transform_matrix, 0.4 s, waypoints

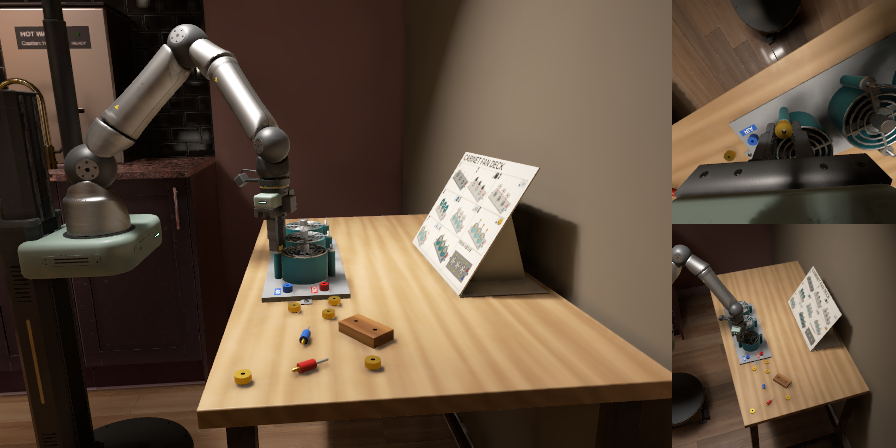R 494 -157 93, 0 0 -100, 40 92 0, 23. Camera 559 -1179 374, 7 97 -23, 100 -7 -2
matrix: -0.916 0.402 0.004 0.494 0.402 0.916 0.001 -0.157 -0.003 0.002 -1.000 0.093; gripper: 0.023

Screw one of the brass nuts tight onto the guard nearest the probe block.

matrix: -0.771 0.636 0.004 0.494 0.636 0.771 0.000 -0.157 -0.003 0.003 -1.000 0.092; gripper: 0.033
